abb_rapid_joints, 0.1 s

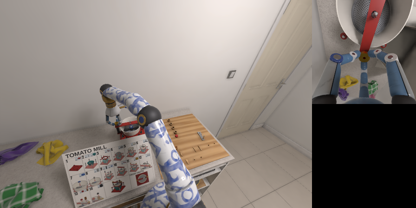R joints -8 48 34 52 -24 86 -128, 601 235 1100, 0 1 -100, -95 30 1, 21, tips 0 -18 146, 17 9 145, -16 9 145. Torso joints 579. Base. Camera 24 125 1621, 78 -24 -57, -30 -96 0
MoveAbsJ [-8.3,48.3,34.5,51.6,-24.3,85.6,-128.0], vmax, fine, tool0;
g_MoveTo 20.6;
Set_thumb [0.0,-17.7,145.7];
Set_index [16.6,9.2,145.2];
Set_middle [-15.7,9.1,144.9];
Set_torso [579.3];
Set_base [0.0,0.0,0.0];

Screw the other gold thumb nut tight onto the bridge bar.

MoveAbsJ [-8.7,48.6,34.4,50.7,-24.4,86.1,-128.0], vmax, fine, tool0;
g_MoveTo 5.7;
Set_thumb [0.0,-1.8,137.8];
Set_index [-3.5,-2.7,133.2];
Set_middle [2.3,-0.7,134.8];
Set_base [0.0,0.1,0.0];
